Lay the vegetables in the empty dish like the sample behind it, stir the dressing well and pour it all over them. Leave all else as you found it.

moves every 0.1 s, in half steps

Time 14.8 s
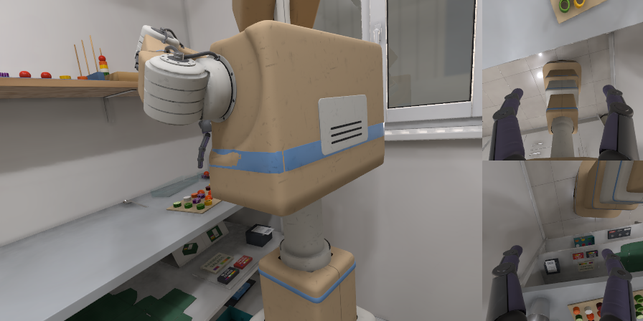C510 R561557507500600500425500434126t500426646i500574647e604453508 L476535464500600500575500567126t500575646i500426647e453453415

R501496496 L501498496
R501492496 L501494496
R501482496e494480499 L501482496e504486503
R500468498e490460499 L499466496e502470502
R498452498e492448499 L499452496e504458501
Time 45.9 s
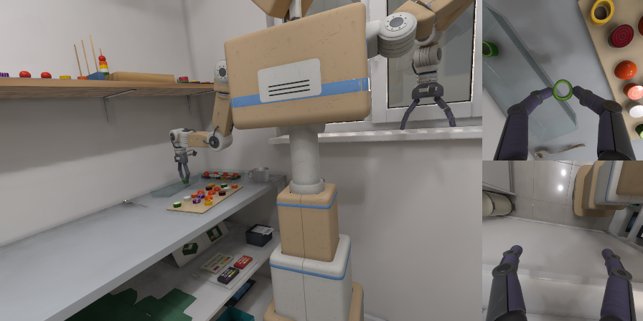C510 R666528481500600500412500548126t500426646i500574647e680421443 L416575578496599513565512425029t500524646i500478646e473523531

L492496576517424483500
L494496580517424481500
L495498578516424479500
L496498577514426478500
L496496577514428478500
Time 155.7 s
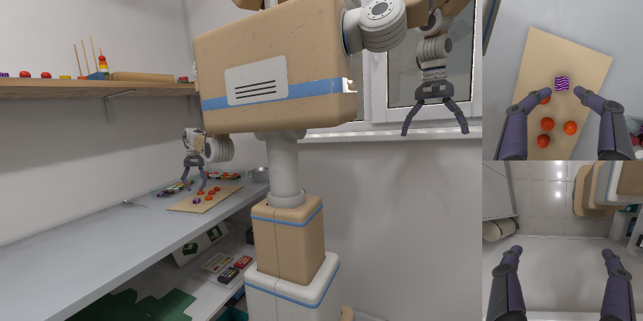C510 R643528442500600500419500558126t500426646i500574647e652421402 L440574523493599485401494512035t500526646i500475647e476528473

L496500502
hold
hold
hold
L498510499500502500500t500503500i500496500
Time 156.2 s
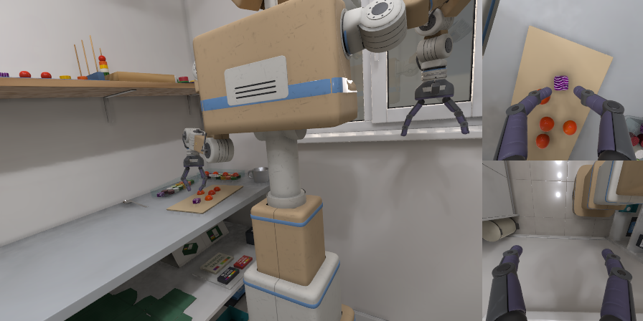C510 R643528442500600500419500558126t500426646i500574647e652421402 L439574523493599485401494512035t500526646i500475647e476528474

L497524501500504500500
L496542502500506500500i500497500
L496552502501508498500t500501500
L497546501
L498534499
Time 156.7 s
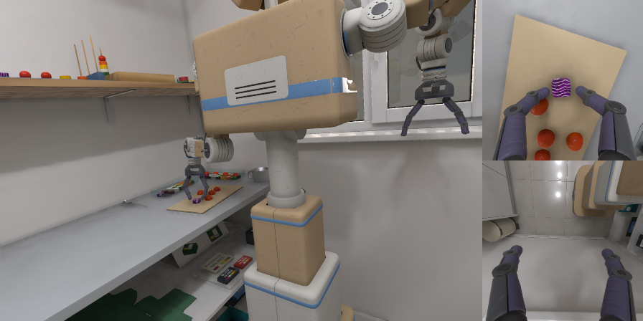C510 R643528442500600500419500558126t500426646i500574647e652421402 L439585524493599485402495517041t500529646i500471647e476528473

L498516499
hold
L498498499500500500500
hold
Lt500495500i500505500
hold
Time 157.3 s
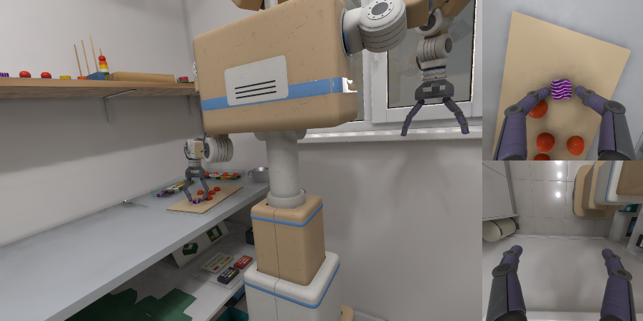C510 R643528442500600500419500558126t500426646i500574647e652421402 L439587524492599485402495517037t500527646i500473647e476528473

Lt500495500i500506500
Lt500495500i500506500
Lt500496500i500506500
Lt500499500i500503499
Lt500496498i500507497
hold
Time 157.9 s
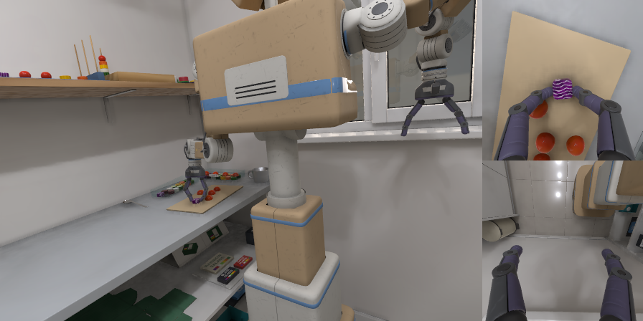C510 R643528442500600500419500558126t500426646i500574647e652421402 L439586524492599485402495517028t500523646i500478647e476528473

L498496499t500495499i500507498
L498474499
L492448504500498500500
L469438525499488502500
L441444551499478504500
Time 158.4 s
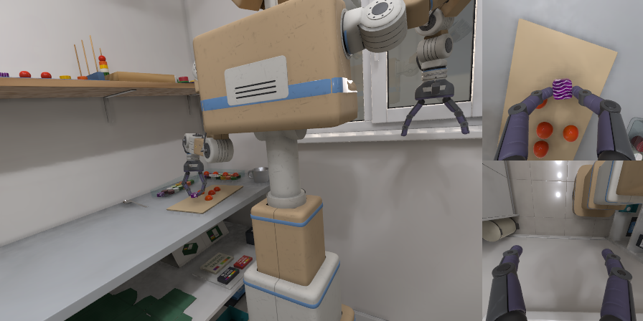C510 R643528442500600500419500558126t500426646i500574647e652421403 L437578525492599485401494513027t500522646i500478646e474528476

L414468577499468504500
L395488590499460504500
L391498592498458506500
L390498594499458509500
L392498594499458509500
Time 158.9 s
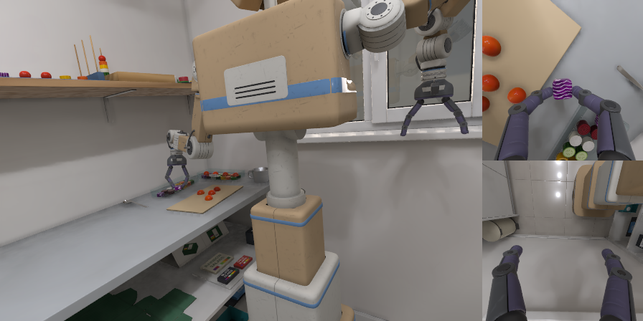C510 R643528442500600500419500558126t500426646i500574647e652421402 L412575548493598481402490480027t500522646i500478646e453526503

L396498591499458509500
L417496572502468508500
L442496550503478507500
L467498526502488504500
L487498508
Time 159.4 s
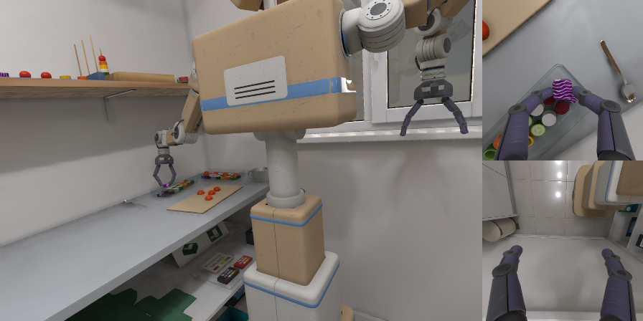C510 R643528442500600500419500558126t500426646i500574647e652421402 L393575564494597478411485456027t500522646i500478646e438511524

hold
hold
hold
hold
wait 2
L502496497
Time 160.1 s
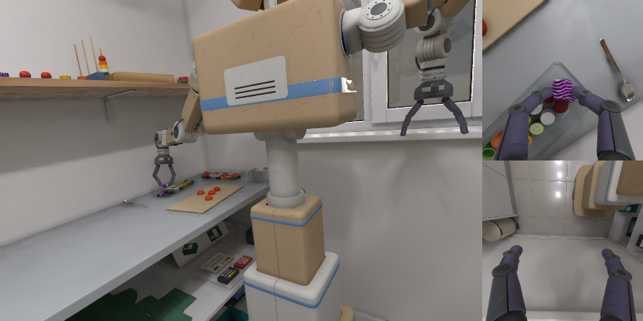C510 R643528442500600500419500558126t500426646i500574647e652421402 L393575565494598479412485456027t500522646i500478646e438511524

hold
hold
hold
L499508497498500499500
L498520499494500498500
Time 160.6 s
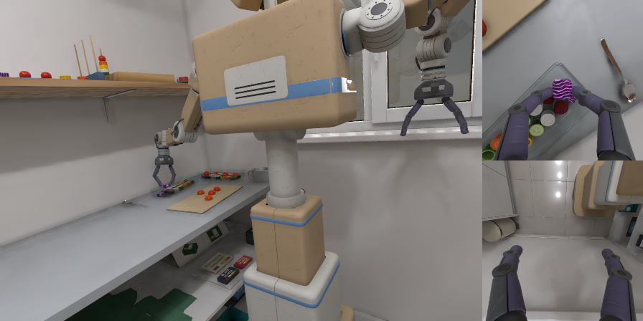C510 R643528442500600500419500558126t500426646i500574647e652421402 L393576564494597478411485456027t500522646i500478646e438511524

L499538502492500497500
L499550502495500497500
L500544500
L499530497
L499514497
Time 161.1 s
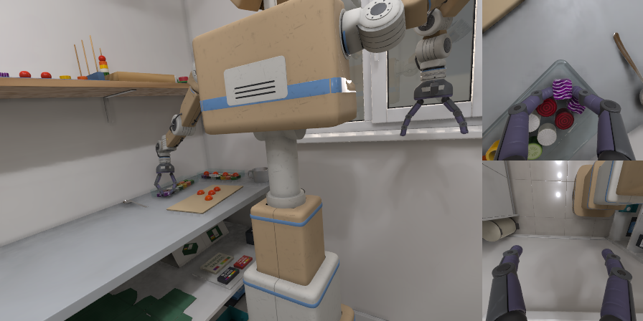C510 R643528442500600500419500558126t500426646i500574647e652421402 L393587565496597474411485457027t500522646i500478646e435504532

hold
L501496498
hold
hold
Li500505499
